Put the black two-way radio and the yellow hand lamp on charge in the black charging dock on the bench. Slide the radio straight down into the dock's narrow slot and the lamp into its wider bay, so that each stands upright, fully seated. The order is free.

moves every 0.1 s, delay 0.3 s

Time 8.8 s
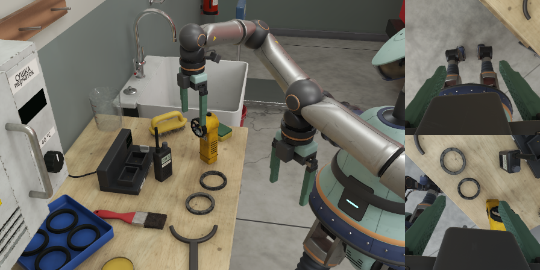C535 R495650488501600500442500582080e542606539 L549650411500600500443500582080e597607361

hold
R499501500500501501500
R498503501500503501500
R496506501500507503500
R493509502500511505500
R491512503500514506500
R490514504500515507500
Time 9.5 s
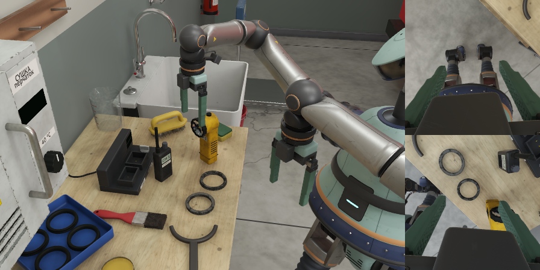C535 R495651488499600500445499583080e542607540 L549650411500600500443500582080e597607361

R490514504500516507500
R490514504500517507500
R490514504500517507500
R490515504500517508500
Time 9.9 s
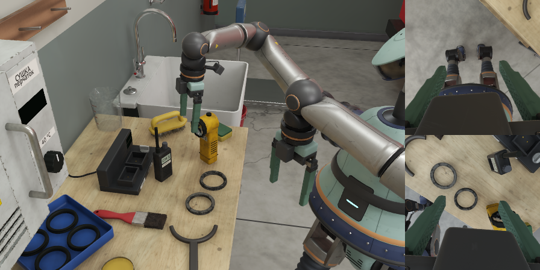C535 R491656490490599502464495593080e542609542 L549650411500600500443500582080e597607361

R490515504501517508500
R490514504501516507500
R490514504500516507500
R490514504500516508500
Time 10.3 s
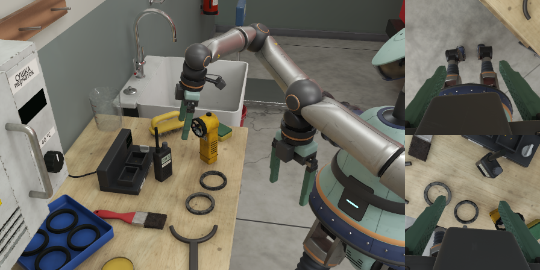C535 R486663491480598506489492599080e543610543 L549650411500600500443500582080e597608361

R490514504500516508500
R490514505500517507500
R490513505500517507500
R491514505500516507500
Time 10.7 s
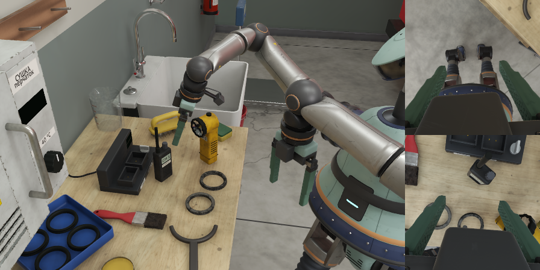C535 R482669493471595513515491599080e543610543 L549650411500600500443500582080e597608361

R491514504500516508500
R491513504500517508500
R491513504500516507500
R492512504500514506500
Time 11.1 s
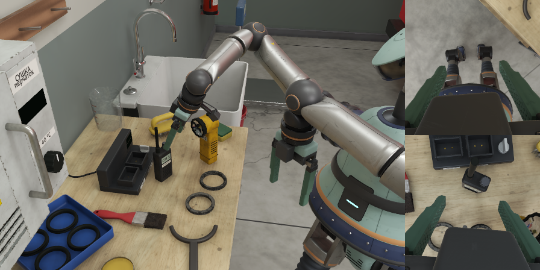C535 R478675495465591521539494592080e541608540 L549650411500600500443500582080e597607361

R494509504500511505500
R496506502500508504500
R498503501500504502500
R499501500
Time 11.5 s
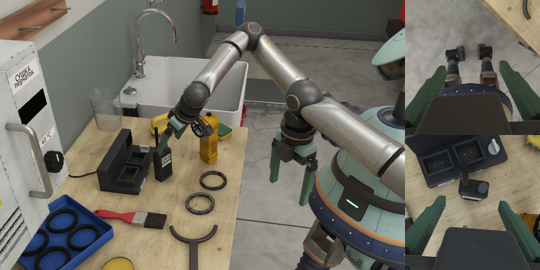C535 R474681497462588530559498580080e537607535 L549650411500600500443500582080e597607361

hold
R500500500500500500500
hold
R499503501
R497507503
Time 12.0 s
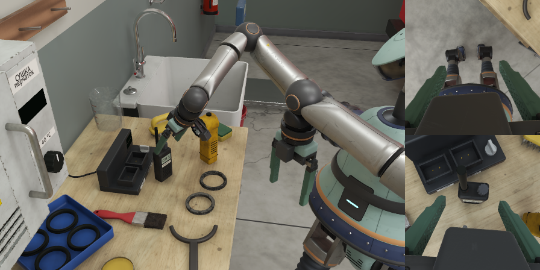C535 R474682498462587532564500577080e536606534 L549650411500600500443500582080e597607361

R494515506
R490523510
R489525510
R490523509
R492518507
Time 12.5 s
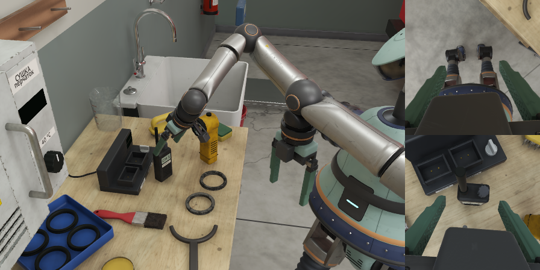C535 R472685499462587532564500577080e535608534 L549650411500600500443500582080e597607361

R494514505
R496508503
hold
hold
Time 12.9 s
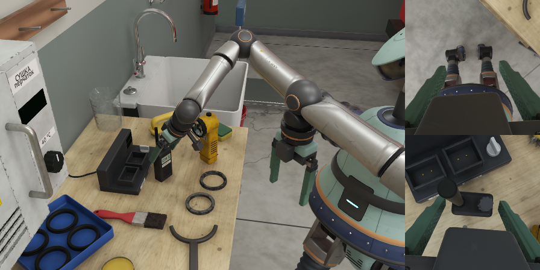C535 R468695503462587532564500577080e532612534 L549650411500600500443500582080e597608361

R501500500500500500467
hold
R500500500
hold
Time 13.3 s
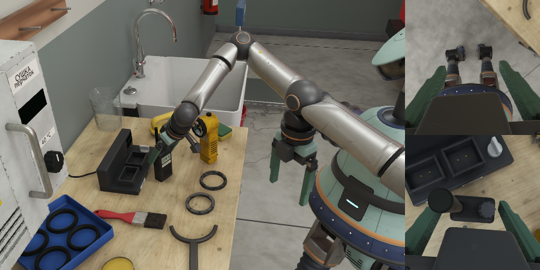C535 R467697504462587532564500577080e531613534 L549650411500600500443500582080e597607361

hold
hold
hold
R500495500
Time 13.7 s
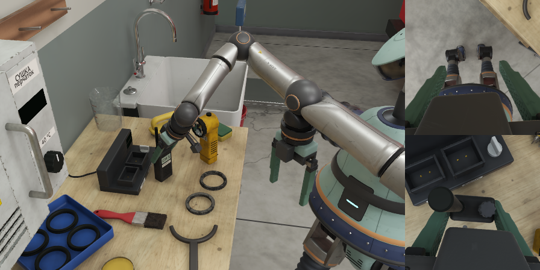C535 R467697504462587532564500577058e531613534 L549650411500600500443500582080e597608361

R500489500500499500500
R498477498500496500500
R497465495500493500500
R493463491500489501500
R489473488500484501500
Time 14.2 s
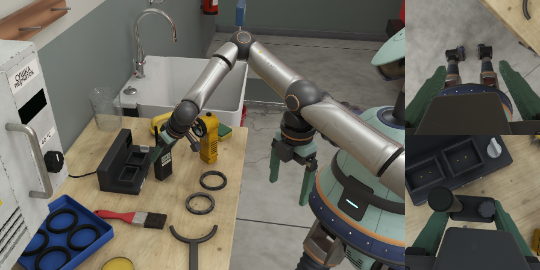C535 R467695504462587532563500577058e532613534 L549650411500600500443500582080e597608361

R485483486501482500500
R484490485501482500500
R486495484500482500500
R487498485500483501500
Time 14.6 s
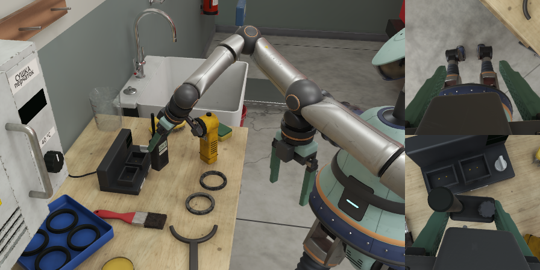C535 R464682500457587524549500587058e536610537 L549650411500600500443500582080e597608361

R489500488500487501500
R493500492500491500500
R497500496
hold
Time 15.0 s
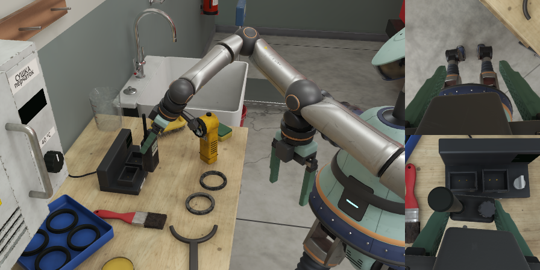C535 R458680494452587513525500597058e535611536 L549650411500600500443500582080e597607361

R500499500
hold
hold
R496499500
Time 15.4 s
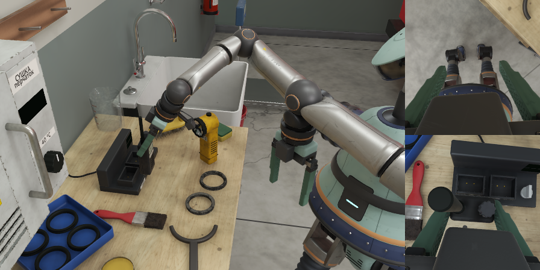C535 R456680492451587509517500599058e534612536 L549650411500600500443500582080e597607361

R488500501
R480501502
R474501502499499500500
R474501502
R476502502
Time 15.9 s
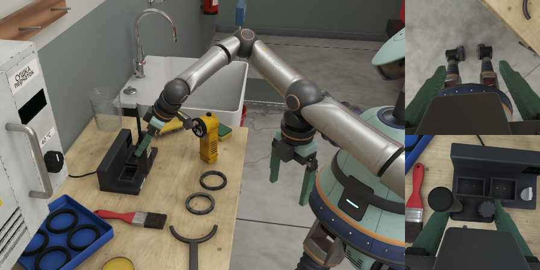C535 R453680492451587509517500598058e533612535 L549650411500600500443500582080e597607361

R483503502
R490504501
R496507500
R499511500
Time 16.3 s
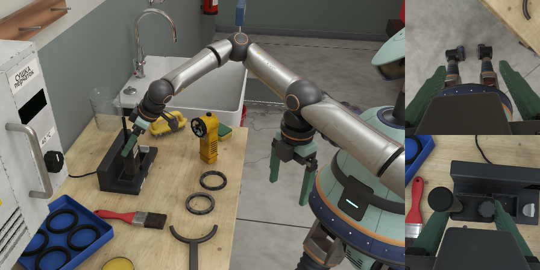C535 R442681493451587508517500599058e528613529 L549650411500600500443500582080e597607361

R500515500
R500516500
R501516501
R501515500
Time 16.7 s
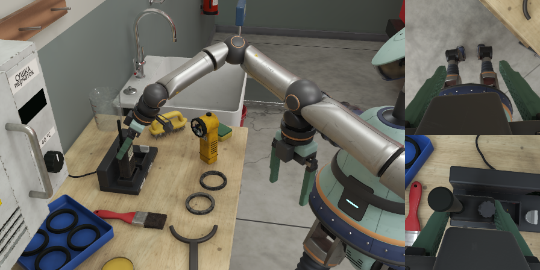C535 R439685493451587508517500599058e526614527 L549650411500600500443500582080e597607361

R500513500
R500511500
R500513500
hold
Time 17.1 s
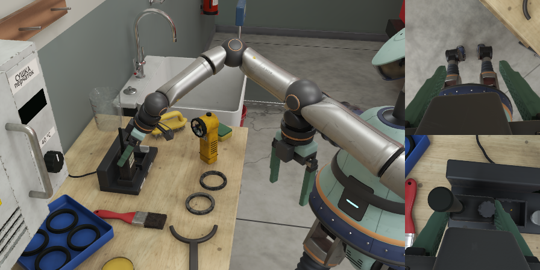C535 R439692493451587508517500599058e524616526 L549650411500600500443500582080e597607361

hold
R500507500
R500502500500501499510
R500501500500501499508
hold
